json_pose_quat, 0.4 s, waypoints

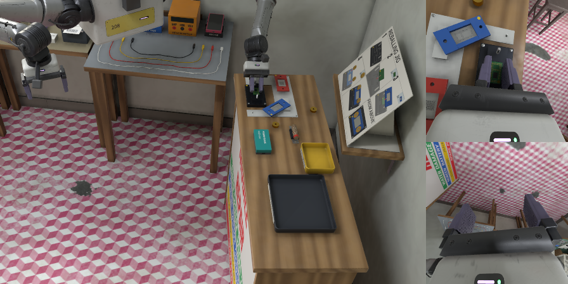R 416 -445 299, 4 2 -100, -24 -97 -3, 94. L 508 316 48, 67 -42 -62, -53 -85 0, 23. Base. Camera 1622 -723 1262, -56 43 -71, 56 83 5
{"right": {"position": [0.416, -0.445, 0.299], "rotation": [0.013, -0.993, 0.119, -0.017], "gripper": 0.094}, "left": {"position": [0.508, 0.316, 0.048], "rotation": [0.120, 0.865, -0.249, 0.419], "gripper": 0.023}, "base": [0.000, 0.000, 0.000]}

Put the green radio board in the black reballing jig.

{"left": {"position": [0.509, 0.317, 0.045], "rotation": [0.120, 0.865, -0.248, 0.418], "gripper": 0.013}}
